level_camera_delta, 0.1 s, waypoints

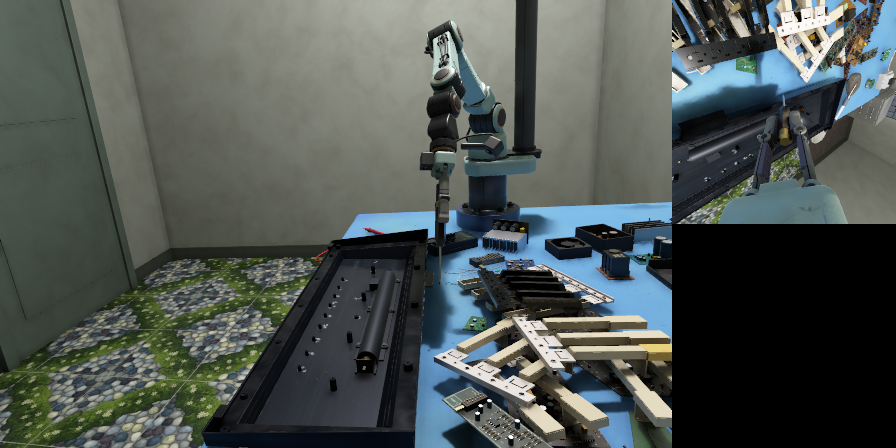R 154 207 711, -16 82 -54, 1 -55 -84, 14. Camera 391, -3 28 96, 100 10 0

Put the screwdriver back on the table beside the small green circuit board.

R513520485478551461486
